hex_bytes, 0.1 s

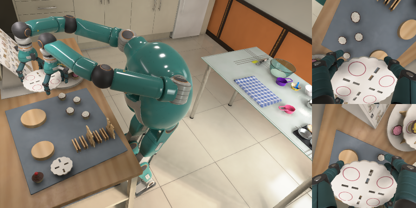R -520 769 938, -2 100 -1, 49 2 87, 96, tips 0 -57 145, 12 56 147, -12 57 146. L -384 770 871, 1 100 -3, -39 -2 -92, 96, tips 0 57 145, 12 -56 147, -12 -56 146. Base. Camera 981, 9 69 72, 99 -13 0

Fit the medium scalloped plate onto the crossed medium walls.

8008008008008008005B18008008008008008008008008008008008008008008005B68008008008008008008008008007EA7C87ED
